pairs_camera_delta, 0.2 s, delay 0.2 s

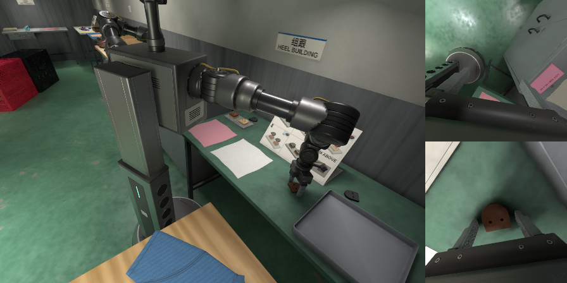R 388 211 934, -3 81 58, 9 58 -81, 79. L -362 -383 1333, -3 81 59, 57 -47 67, 110. Base. Camera 723, 3 -81 -59

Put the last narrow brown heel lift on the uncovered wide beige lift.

R: position x=+0 y=+0 z=+0 rotation rx=+0.1 ry=+0.0 rz=+0.0 grip=-32 | L: position x=+0 y=+0 z=+0 | base forward=+0 left=+0 turn_left=+0.0
